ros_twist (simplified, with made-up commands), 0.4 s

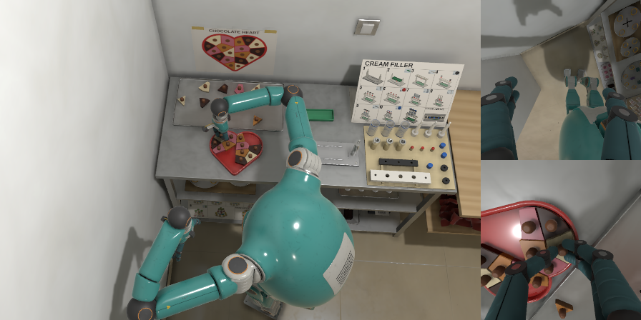R 483 -298 837, 1 -2 -100, 88 -47 2, 6, tips 0 -12 145, 12 10 147, -12 12 147. L 309 208 1023, 0 0 -100, 0 -100 0, 126, tips 0 75 145, 12 -74 147, -12 -74 147. Base. Camera -99 534 2661, 22 -38 -90, -86 -51 0

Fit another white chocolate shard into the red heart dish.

right_twist: {linear: {x: 0.000, y: 0.000, z: 0.001}, angular: {x: 0.00, y: 0.00, z: 0.00}}
right_gripper: {position: 0.014}
right_thumb: {thumb_x: 0.000, thumb_y: -0.027, thumb_z: 0.006}
right_index: {index_x: 0.000, index_y: 0.023, index_z: 0.005}
right_middle: {middle_x: 0.000, middle_y: 0.025, middle_z: 0.005}
left_twist: {linear: {x: 0.000, y: 0.000, z: 0.000}, angular: {x: 0.00, y: 0.00, z: 0.00}}
left_gripper: {position: 0.126}
left_thumb: {thumb_x: 0.000, thumb_y: 0.000, thumb_z: 0.000}
left_index: {index_x: 0.000, index_y: 0.000, index_z: 0.000}
left_middle: {middle_x: 0.000, middle_y: 0.000, middle_z: 0.000}
cmd_vel: {linear: {x: 0.000, y: 0.000}, angular: {z: 0.000}}
